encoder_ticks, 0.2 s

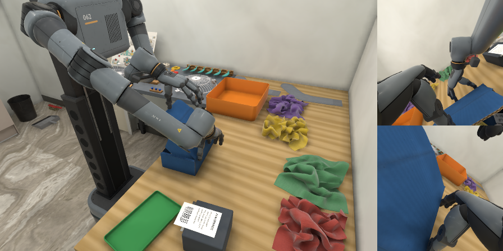R joints 69 29 -110 41 -18 51 81, 601 -60 67, -6 0 -100, 0 100 0, 95, tips 18 -10 122, 28 97 125, 6 107 124, -18 107 121. L joints 14 3 -54 107 -37 -88 60, 499 -40 230, 31 6 -95, -94 -11 -31, 96, tips 16 18 120, 29 -106 123, 6 -107 125, -18 -107 121. Torso joints 771. Base. Camera 894 -687 639, -42 72 -55, 88 48 -4
2835,2381,794,2519,1838,2627,2965,95,18,-10,122,28,97,125,6,107,124,-18,107,121,2213,2082,1428,3269,1632,1047,2728,96,16,18,120,29,-106,123,6,-107,125,-18,-107,121,771,0,0,2048

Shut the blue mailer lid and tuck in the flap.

2831,2379,794,2519,1837,2630,2961,93,22,-8,123,28,97,126,6,107,124,-18,107,121,2213,2090,1424,3255,1617,1067,2748,93,20,6,123,29,-106,124,6,-107,125,-18,-106,121,770,0,0,2048
